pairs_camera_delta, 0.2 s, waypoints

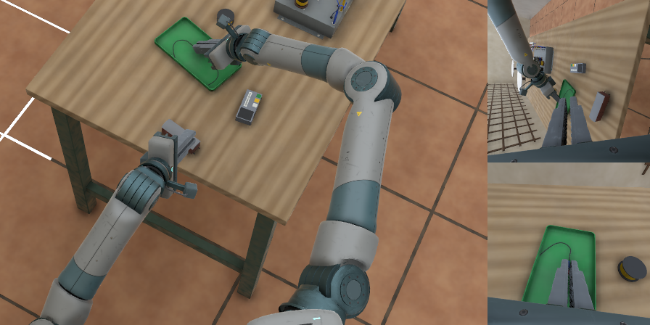R -116 -304 2038, -58 -12 80, 66 -64 39, 4. L -122 -55 1715, 32 -43 84, -6 88 47, 7. Camera 1714, 9 -45 -89

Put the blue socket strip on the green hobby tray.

R: position x=-1 y=+3 z=+8 rotation rx=+0.1 ry=+0.1 rz=+0.0 grip=-4 | L: position x=+0 y=+0 z=+0 grip=+1
